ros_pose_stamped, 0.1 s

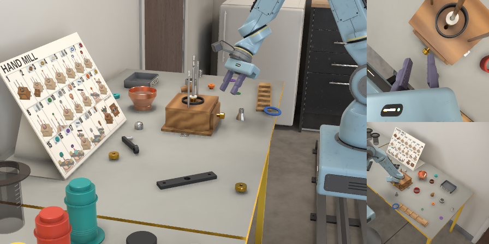R 470 -28 878, 34 48 -81, 81 -58 0, 33. Base. Camera 230 1432 1312, 23 -91 -35, -97 -25 2
pose: {position: {x: 0.4696, y: -0.0280, z: 0.8775}, orientation: {x: -0.844, y: -0.436, z: -0.278, w: 0.142}}
gripper: {position: 0.0332}
base: {forward: 0.0000, left: 0.0000, turn_left: 0.000}

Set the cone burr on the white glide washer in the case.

pose: {position: {x: 0.4540, y: -0.0683, z: 0.8548}, orientation: {x: -0.794, y: -0.522, z: -0.261, w: 0.170}}
base: {forward: 0.0000, left: -0.0002, turn_left: 0.000}
